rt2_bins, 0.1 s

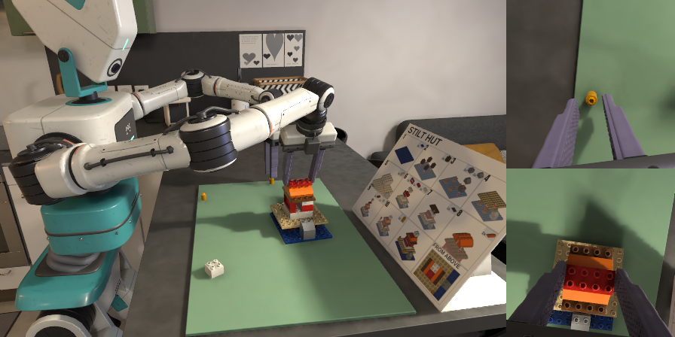R 578 -28 1044, -3 37 -93, 100 8 0, 63. L 551 248 951, 1 0 -100, 24 -97 0, 31. Base. Camera 353 -867 1415, 11 92 -37, 99 -13 -2

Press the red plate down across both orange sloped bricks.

0 128 128 128 128 128 128 150 128 128 128 128 128 128 192 128 128 128
